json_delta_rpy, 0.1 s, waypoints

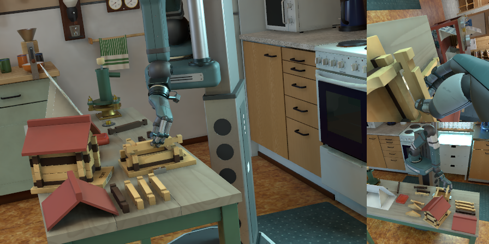R 66 437 90, 41 27 -87, -59 81 -2, 12, tips 15 34 124, 24 61 125, 7 60 125. Base. Camera -410 2002 550, 23 -94 -24, -97 -21 -11

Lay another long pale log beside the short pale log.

{"arm": {"position": {"x": 3.9, "y": 0.8, "z": -4.0}, "rotation": {"roll": 0.1, "pitch": -0.1, "yaw": -0.2}, "grip": 0.00, "thumb": {"thumb_x": 0.6, "thumb_y": 10.6, "thumb_z": -3.1}, "index": {"index_x": -1.0, "index_y": -4.6, "index_z": -1.6}, "middle": {"middle_x": -0.5, "middle_y": -5.8, "middle_z": -2.5}}}
